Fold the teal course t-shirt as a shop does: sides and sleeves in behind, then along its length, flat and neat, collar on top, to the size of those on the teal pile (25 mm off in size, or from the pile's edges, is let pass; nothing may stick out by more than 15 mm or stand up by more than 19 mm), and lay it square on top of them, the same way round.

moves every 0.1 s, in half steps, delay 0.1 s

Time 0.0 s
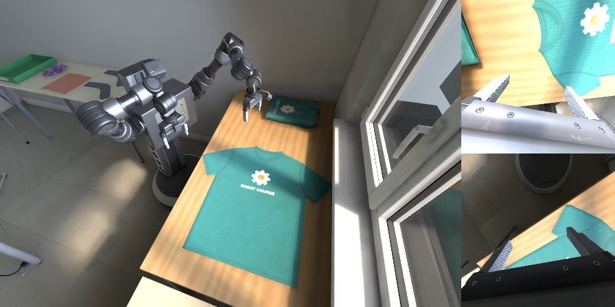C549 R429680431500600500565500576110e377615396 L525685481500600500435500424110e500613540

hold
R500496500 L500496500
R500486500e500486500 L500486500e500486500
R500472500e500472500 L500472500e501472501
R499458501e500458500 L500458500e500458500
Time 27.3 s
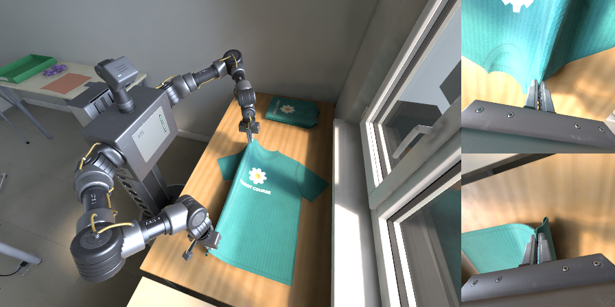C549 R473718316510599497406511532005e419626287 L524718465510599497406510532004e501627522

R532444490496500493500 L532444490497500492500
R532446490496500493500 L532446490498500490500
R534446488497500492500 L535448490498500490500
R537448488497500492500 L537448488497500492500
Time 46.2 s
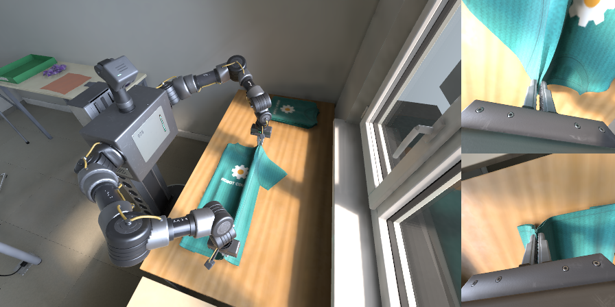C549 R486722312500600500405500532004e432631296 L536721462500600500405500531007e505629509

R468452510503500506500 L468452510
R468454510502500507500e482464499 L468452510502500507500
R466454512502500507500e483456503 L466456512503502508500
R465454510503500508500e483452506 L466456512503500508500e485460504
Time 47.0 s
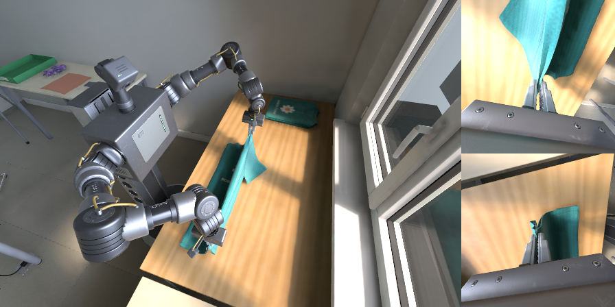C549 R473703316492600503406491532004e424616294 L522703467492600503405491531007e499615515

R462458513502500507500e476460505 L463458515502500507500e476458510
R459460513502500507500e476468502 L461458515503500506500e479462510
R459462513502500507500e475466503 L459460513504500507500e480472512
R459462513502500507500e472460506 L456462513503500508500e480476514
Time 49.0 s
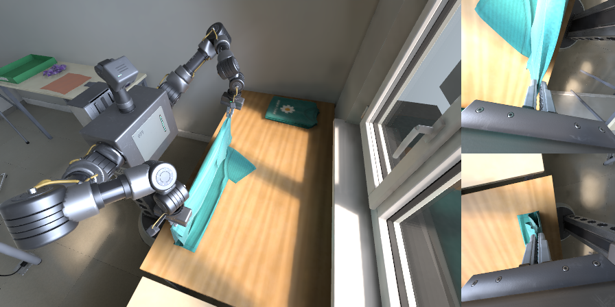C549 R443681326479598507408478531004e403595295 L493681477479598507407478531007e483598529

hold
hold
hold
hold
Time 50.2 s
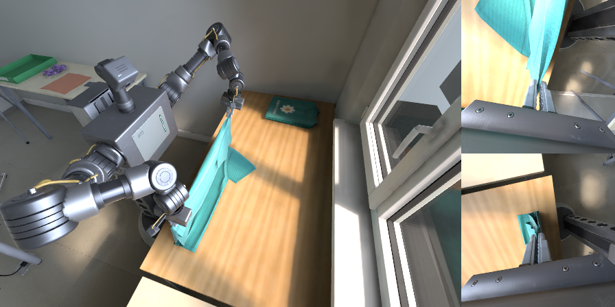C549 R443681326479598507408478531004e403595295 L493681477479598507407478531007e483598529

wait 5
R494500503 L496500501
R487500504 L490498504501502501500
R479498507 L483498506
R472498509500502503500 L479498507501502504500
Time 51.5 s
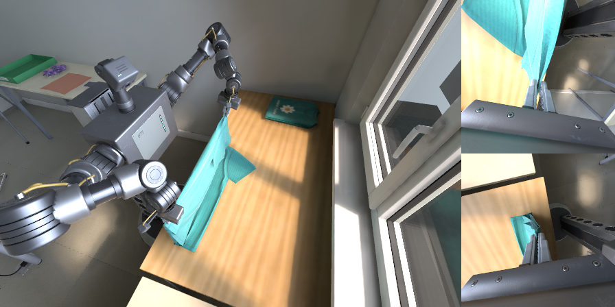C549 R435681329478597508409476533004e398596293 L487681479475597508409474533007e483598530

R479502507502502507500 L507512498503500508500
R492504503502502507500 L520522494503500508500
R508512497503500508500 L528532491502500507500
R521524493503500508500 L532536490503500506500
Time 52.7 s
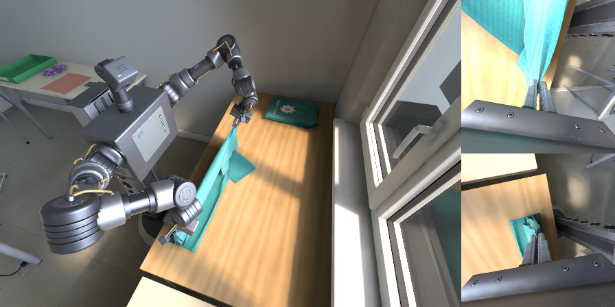C549 R443696326465593512413463533004e414603295 L500698474463592512414462533006e495608516

R525536491 L524536493501500504500
R527538490500500503500 L524534493e516516469
R527538490500500503500 L525534491500500503500
R528536491501500504500 L525532491
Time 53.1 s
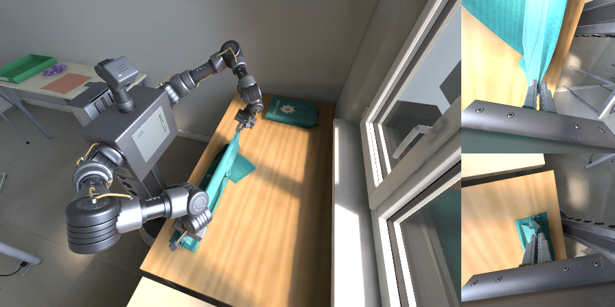C549 R449704324462592513414460532004e421608297 L505705472461591513415459532006e499612510

R528536491 L525534491501500501500
R528536491500500503500 L527534493501500501500
R527536490500500503500 L528534491
R528536488 L528534491500500503500
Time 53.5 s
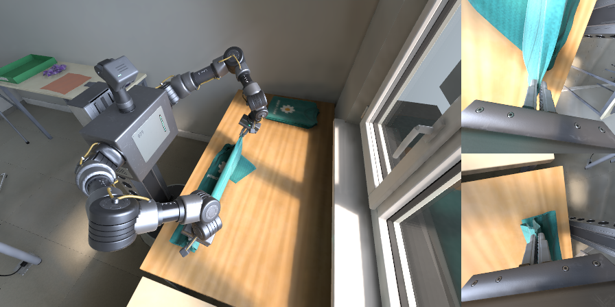C549 R454711322460591514415458532004e428614299 L511713471460591513415458532006e503617504

R530536490 L527532490
R530536490500500500500e531542511 L528532491
R530534490 L528530491
R531532488 L530528490
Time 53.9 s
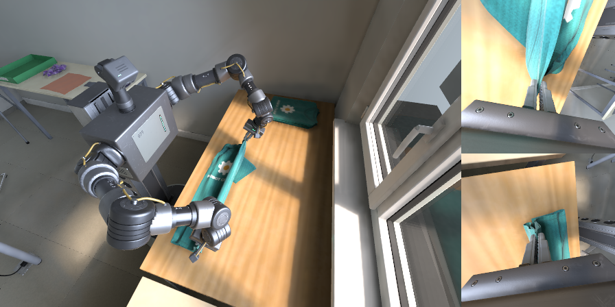C549 R461719320459590514416457532004e435621302 L517719469459590513416456532006e505622497

R532530490499500499500 L530526490500502497500
R531528491497500497500 L528526491500500494500
R527524493499500496500 L524522493500500494500
R522520491499500496500 L521518493499500496500
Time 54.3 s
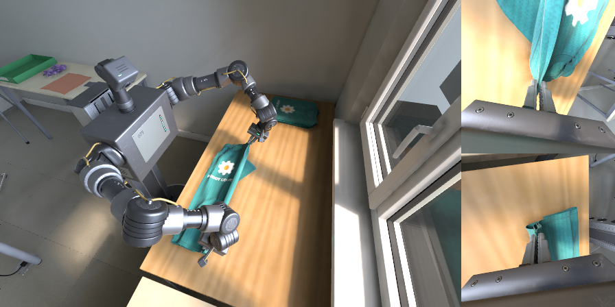C549 R467725318460591513415458532004e440627305 L523725466461591513415458532006e507627491

R518516493499500496500 L517514494
R514512494 L515512496499500496500e504520499
R511508497500500497500 L511508497
R507504498 L506506500
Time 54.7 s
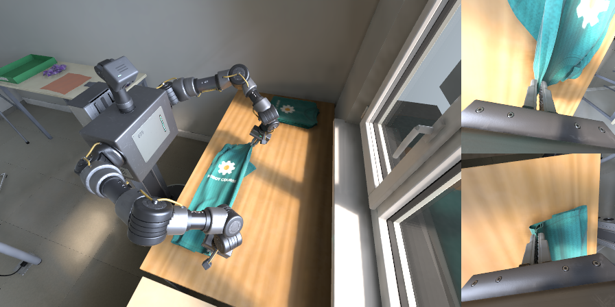C549 R471728317462592513414460532004e443630307 L526728465463592512414461532006e508630489

R504500499499500499500
L501500499
hold
R500500500
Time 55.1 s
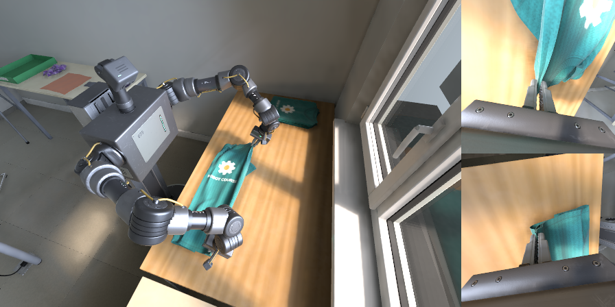C549 R471728317463592512414461533004e443630307 L527728465463592512414461532006e508632489

hold
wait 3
R503502500 L503502500
R507506498499500499500 L507504498499500499500
R513510496500500497500 L513510496499500496500
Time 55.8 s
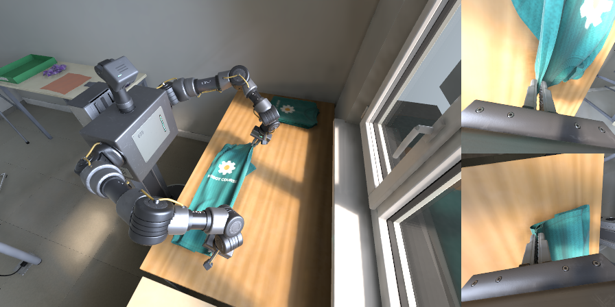C549 R472728317463592512414461533004e443630307 L527728465463592512414461532006e508632489

R517512494499500496500 L517514494
R520514491497500494500e504520499 L520516494499500496500
R521514493497500494500 L523514494498500493500
R521516493498500493500 L523512494498500493500
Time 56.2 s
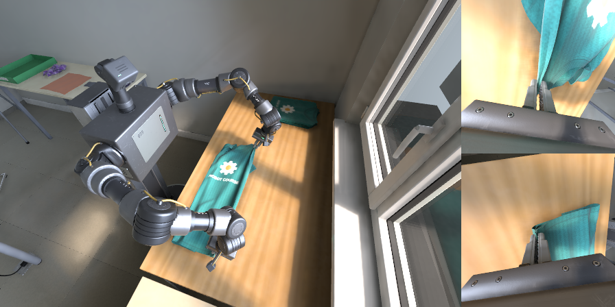C549 R476731315466593511413464533004e444633308 L531731464466593511413464533006e509634487

R521514493497500492500 L521514493498500493500
R521512493497500492500 L521514493498500493500e503520500
R521510493498500493500 L521512493497500492500e503520506
R524510493497500492500 L523510494497500492500
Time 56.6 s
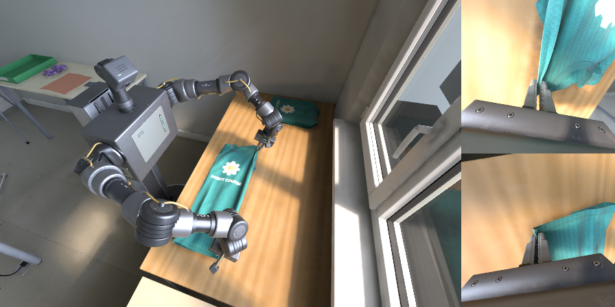C549 R480734314471595510411469534004e445636308 L535734462470595510411469533006e509637486

R522510491497500492500 L523510494497500492500
R521510493497500492500e499514496 L521508493497502492500
R518508493497500492500e496520490 L518506493497500492500
R514506494497500492500e494512492 L514506494497500492500e502510510
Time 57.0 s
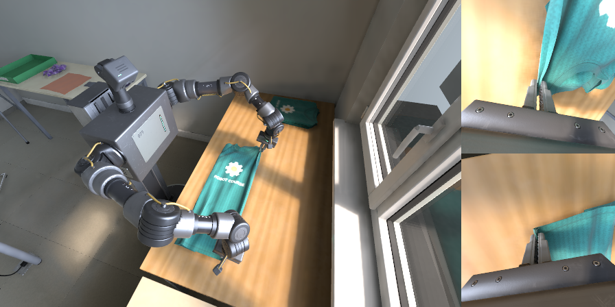C549 R485736312476597508409475534004e446638308 L540736461476597508410475534006e509639486

R510502496497500494500 L511504497498500493500e502512513
hold
hold
R500500500
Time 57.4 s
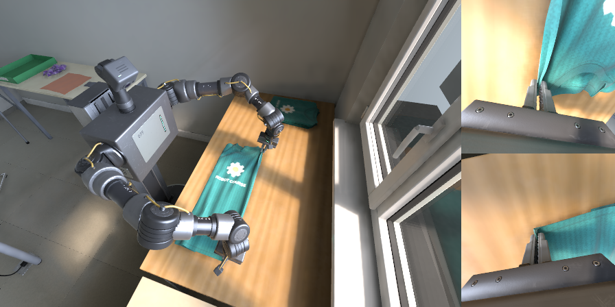C549 R486737312479598507409478534004e445639307 L541737460479598507409478534006e510641487

hold
hold
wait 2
R501500499 L503498500
R504500499 L506498497500500497500
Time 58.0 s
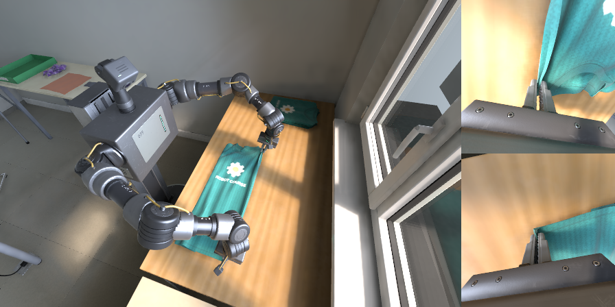C549 R486737312479598507409478534004e445639307 L541737460479598507409478534006e510641487

R506500497 L511500497499500496500
R507500498499500499500 L514500497499500496500
R508500497 L514500497499500496500
R510500498500500497500 L513500496497500494500
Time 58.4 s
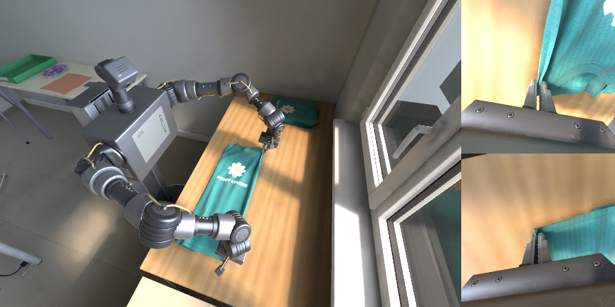C549 R488737311480598507409479535004e446640308 L544737460481598506408480534006e510641487

R508500497500500497500 L514500497497500494500
R508498497 L514500497499500496500
R507498498499500499500 L511500497499500496500
R504500499 L508500497
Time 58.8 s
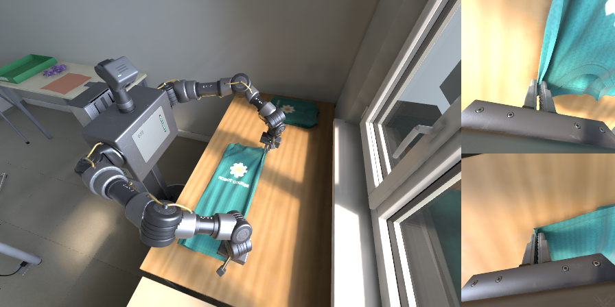C549 R489737311481598507408480534004e446640309 L546737459485599505408484535006e510641487

L504498499500500497500
hold
hold
hold
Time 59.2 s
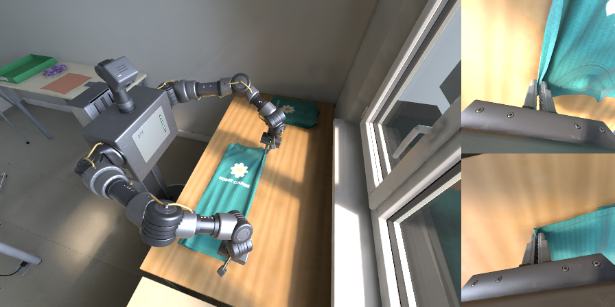C549 R490737311481598506408480535004e447640309 L547737458486599505407485535006e510641487

hold
R501502499500500500510 L503504500500500500503
R504506499500500500518 L504506499500500500515
R508506497499500496500 L507504498500500497500
R511502497497500492517 L510500496498500493519
R513496496497500489500 L513498496497500492500
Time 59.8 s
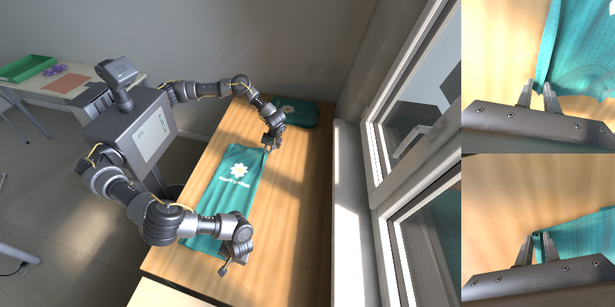C549 R491738310482598506408481535022e447641310 L548737458486599505407486535021e510642486

R513496496497500489515 L513496496497500492515
R513496496497500489500 L514496497497500492500
R514496497497500489507 L513496496497500492507
R510494496497500492500 L510494496497500494500
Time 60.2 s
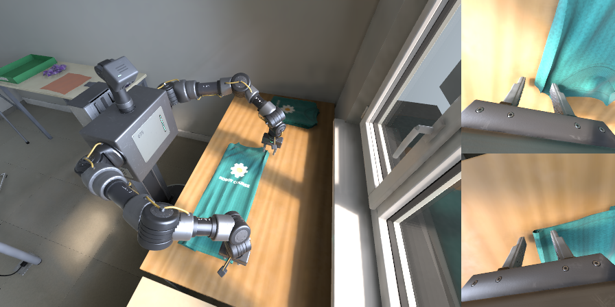C549 R493737310489599504407489535051e445640307 L551737457492600503407492535050e510641488

R506490497497500494500 L506492497499500496500
R503486500497500494500 L503486500499500496500
R501480501498500493500 L500482500499500496500
R497476500 L499478504499500496500
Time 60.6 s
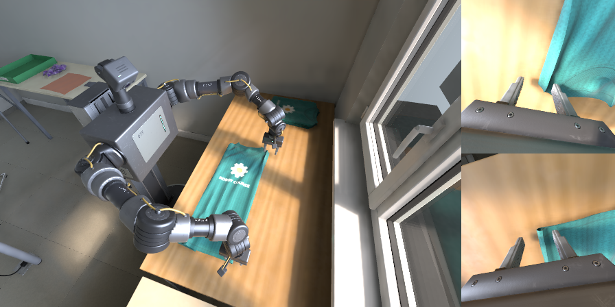C549 R495735309494600502407494535057e443638305 L552735457496600502406496535057e509640490

R493472499499500496500 L497476509
R487466502497500494500 L493468516499500496500
R482458505497500494500 L490462521
R476456507 L485460524
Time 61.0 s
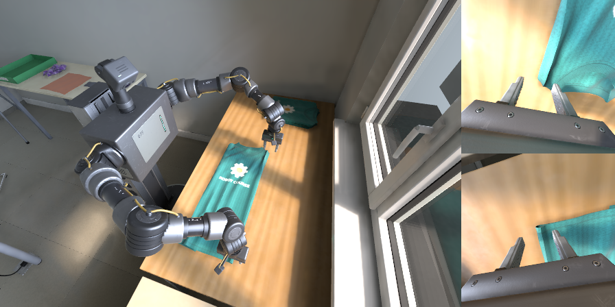C549 R494730309498600500406498535057e439634301 L552730458499600501406498535057e509636495

R473458507 L481462523499500499500
R469464509 L476464522
R463468512 L475466523
R461468515 L471468525
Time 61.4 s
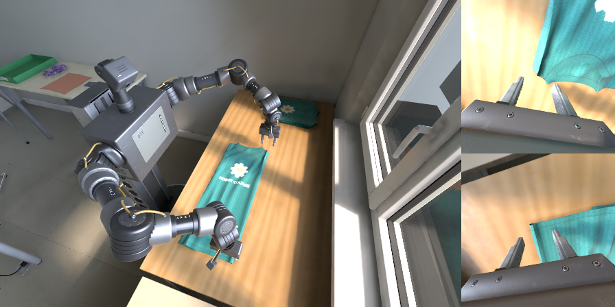C549 R488721311500600500406500535057e433628297 L548722463500600500406500535057e507630504

R455470515 L466470523
R449472518 L461472523
R445476519 L457472525
R441478518 L454476525
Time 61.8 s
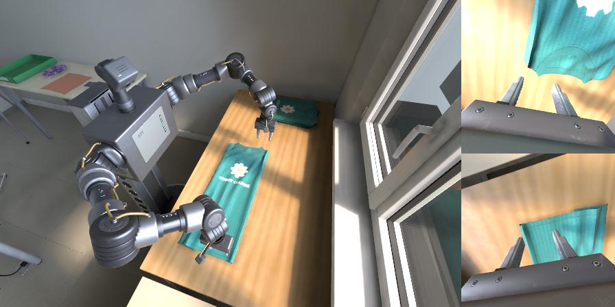C549 R479715314500600500406500535057e426624293 L542716468500600500406500535057e504626512

R439482519 L451478525
R449486518 L458484520
R462492513 L471488513
R479496507 L485496507
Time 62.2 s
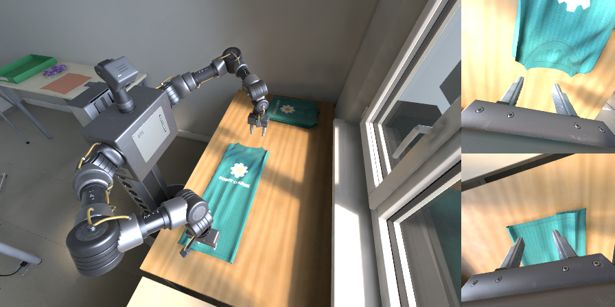C549 R468712318500600500406500535057e418622289 L532712473501600500406501535057e500624521

hold
hold
hold
hold
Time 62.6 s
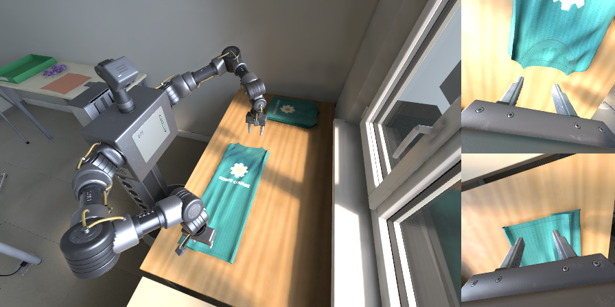C549 R465711318500600500406500535057e417621288 L530711474500600500406500535057e499624523

R497502503500500500497 L500500497500500500497
R494504503500500500490 L501504493500500500490
R489508506 L504508487
R486510509501500499487 L508510483500500500479
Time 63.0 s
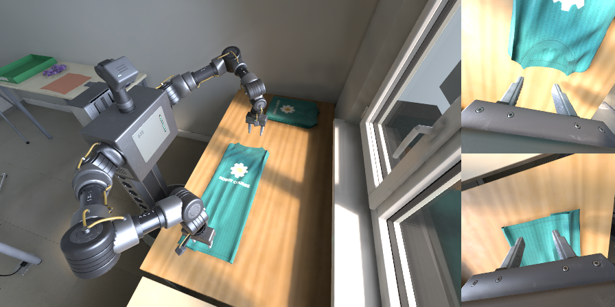C549 R465711319500600500406500535049e417622288 L530711473500600500406500535056e500624522

R480514512 L510514479
R478516512500500500488 L512518476500500500488
R473522516e499506496 L515522473
R471524519500500500491e500508497 L518524470500500500491
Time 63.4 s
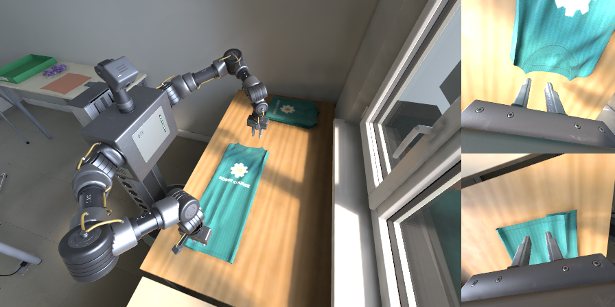C549 R461714321500600500406500535024e416623286 L532714469500600500406500535023e502625518

R471528519e499512496 L518528470
R472528517500500500494 L518530470500500500495
R473530516 L518530473
R473530516 L519530474
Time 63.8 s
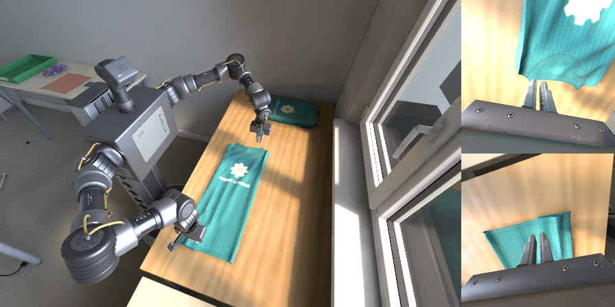C549 R455720325500600500406500535007e416626286 L536720463500600500406500535007e505629511

R475532517 L519532477
R476532516 L519534480
R476534516 L520534483
R478534515500500500503 L520536486501500499503
